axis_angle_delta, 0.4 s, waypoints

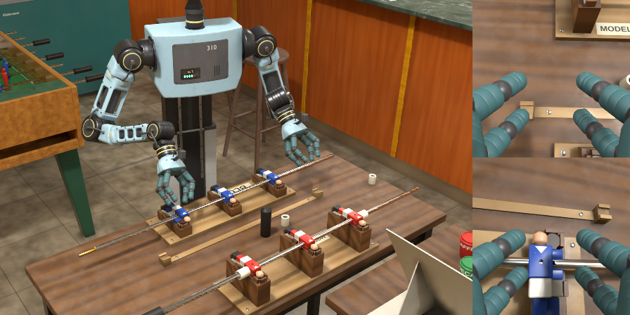R 493 -189 956, 71 5 -70, 29 -93 23, 41, tips 19 -29 131, 19 29 131, -19 29 131, -19 -29 131. L 459 254 998, 68 22 -70, 31 -95 1, 40, tips 19 28 131, 19 -28 131, -19 -28 131, -19 28 131. Base. Camera 1984 -539 1922, -83 30 -48, 34 94 0

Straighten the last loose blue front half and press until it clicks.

right position: 0.3 0.1 -1.8; rotation: 0.97 0.24 0.00 12.5; gripper: 4.1; thumb: 0.0 0.1 0.0; index: 0.0 -0.2 0.0; middle: 0.0 0.0 0.0; ring: 0.0 0.0 0.0
left position: -0.1 0.0 0.0; rotation: -0.83 0.39 0.39 0.1; gripper: 4.0; thumb: 0.0 0.0 0.0; index: 0.0 0.0 0.0; middle: 0.0 0.0 0.0; ring: 0.0 0.1 0.0
base: 0.0 0.0 0.0
